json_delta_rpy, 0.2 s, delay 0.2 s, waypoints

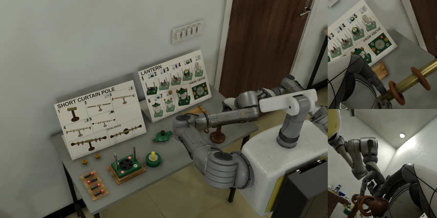R 561 -333 132, -6 89 -45, 3 45 89, 33, tips 14 23 134, 26 71 135, 7 73 135, -11 44 66. L 550 -173 135, 0 0 -100, -100 -9 0, 4, tips 16 -36 134, 17 -64 136, 7 -49 68, -11 -47 60. Base. Camera -489 763 1441, 65 -34 -68, -45 -89 1

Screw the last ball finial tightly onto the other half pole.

{"right": {"position": {"x": 4.5, "y": 0.0, "z": 0.0}, "rotation": {"roll": -7.7, "pitch": 53.7, "yaw": -4.4}, "grip": 0.18, "thumb": {"thumb_x": 1.0, "thumb_y": 17.7, "thumb_z": -3.9}, "index": {"index_x": -1.1, "index_y": -6.8, "index_z": -2.0}, "middle": {"middle_x": -0.3, "middle_y": -9.0, "middle_z": -3.0}, "ring": {"ring_x": 0.0, "ring_y": 1.8, "ring_z": -4.9}}, "left": {"position": {"x": 1.1, "y": 1.2, "z": 0.1}, "rotation": {"roll": 0.1, "pitch": 0.0, "yaw": 0.0}, "grip": 0.00, "thumb": {"thumb_x": 6.0, "thumb_y": -32.9, "thumb_z": -14.0}, "index": {"index_x": 5.6, "index_y": 30.9, "index_z": -15.4}, "middle": {"middle_x": 0.0, "middle_y": 0.0, "middle_z": -0.1}, "ring": {"ring_x": 0.0, "ring_y": 0.7, "ring_z": 0.3}}, "base": {"forward": 0.2, "left": 0.5, "turn_left": 0.0}}
